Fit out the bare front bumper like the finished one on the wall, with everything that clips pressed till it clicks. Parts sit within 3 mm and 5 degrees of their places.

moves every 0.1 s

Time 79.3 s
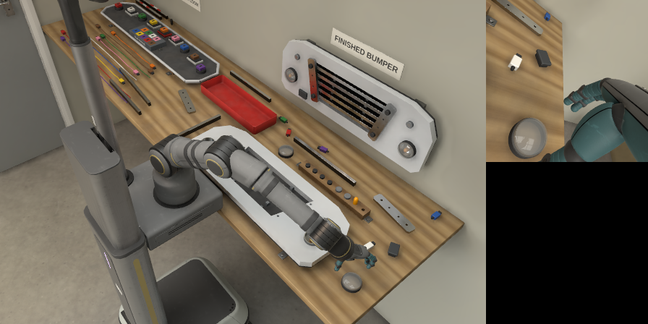C545 R574768415500600500599500515076t513495604i520584605m506584605e487696450

R509531501
R510539501
R508540501
R505537501
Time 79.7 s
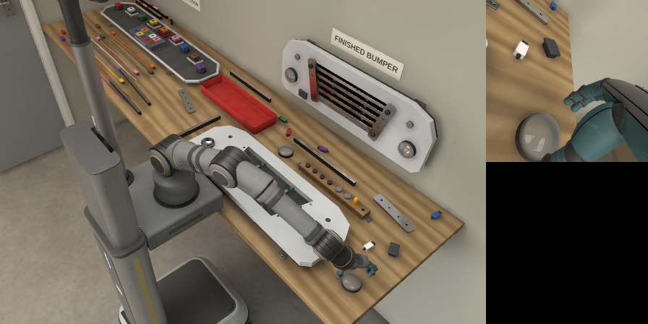C545 R576780415500600500599500515076t513495604i520584605m506584605e490703448

R502531501
R501525501
R501516501
hold
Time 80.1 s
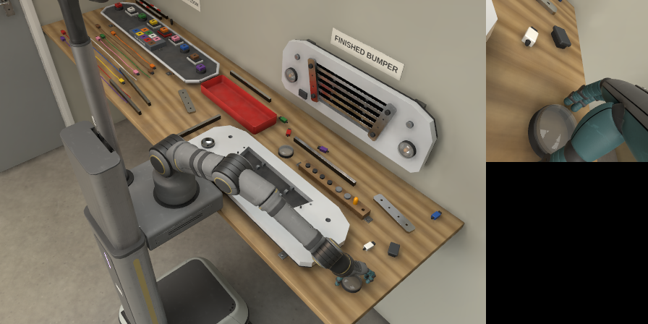C545 R577788415500600500599500515076t513495604i520584605m506584605e491708447

R500503501
hold
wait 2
Rt500505500i500495500m500494500
hold
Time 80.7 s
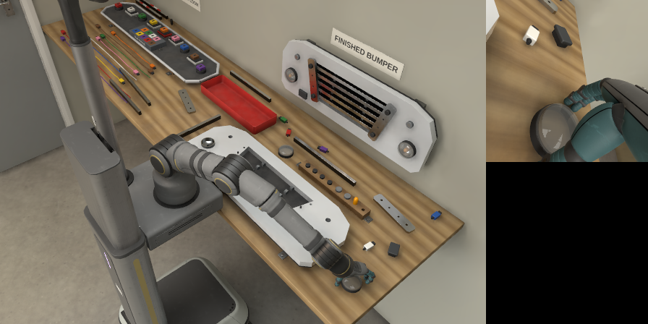C545 R577789415500600500599500515074t513496604i520583606m506583605e492709447

Rt500505500
Rt500505500i500496500m500495501
Rt500505500i500496500m500495500
Rt500505500i500496500m500495500
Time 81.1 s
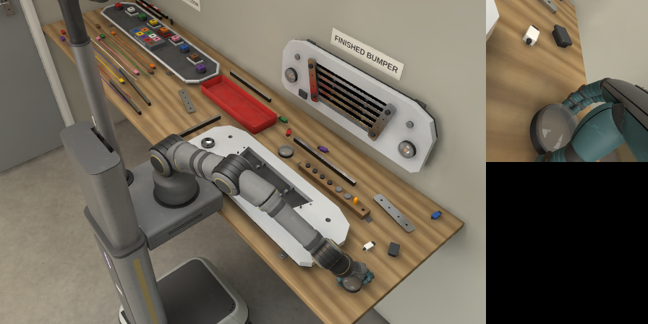C545 R577789415500600500599500515061t513502605i520577606m506576605e492709447

Rt500505500i500496500m500495500
Rt500505500i500496500m500495500
Rt499500500i500496500m499500500
Rt500503500i500499500m500499500
Rt500510500i500497500m500496500
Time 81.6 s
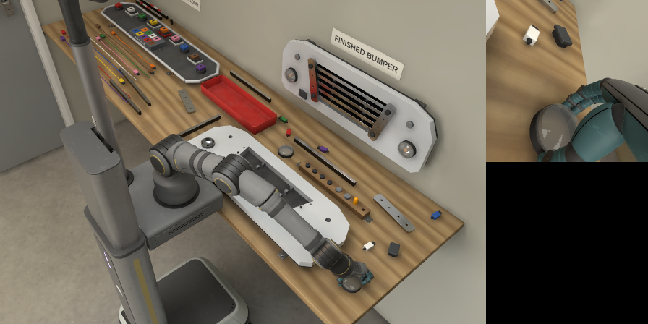C545 R577789415500600500599500515055t513505604i520573605m505573605e492709447

Rt501517499i500495500m500492499
R500494501t501518499i500493500m500491499
R500483501t501518499i499491500m500490499
R499466502m500490498
R498447503500499500500t501517498
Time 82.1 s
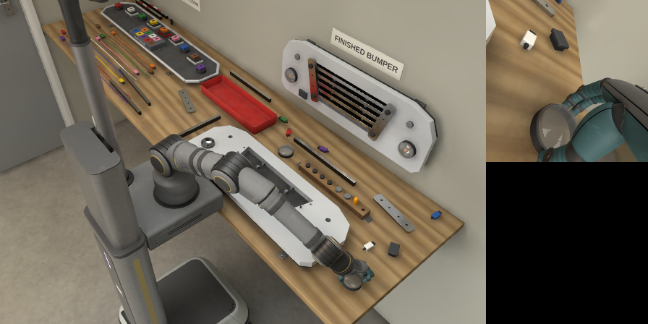C545 R577784415500600500599500515053t513507605i520573606m505572605e491706447

R489442514500496500500
R474450531500492501500
R459466548500488501500
R449481560500486501500
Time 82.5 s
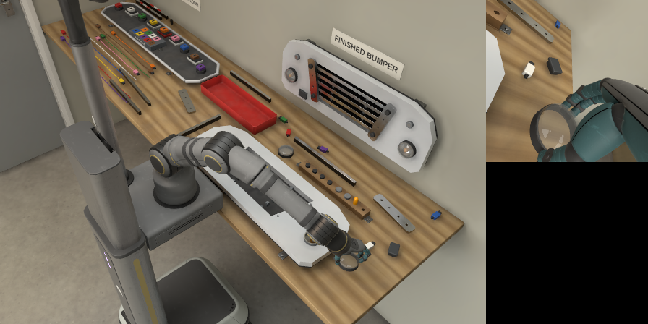C545 R570768423500600500598500522053t513506604i520572606m505572605e484690452

R446493563500485500500
R448500561500485501500
R458507549500488501500
R473516532500492501500
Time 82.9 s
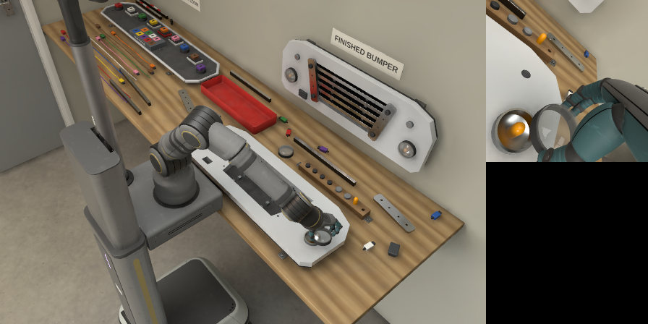C545 R554766442500600499593500537053t513506604i520572606m505572605e471677458

R487518517
R495514506
hold
hold
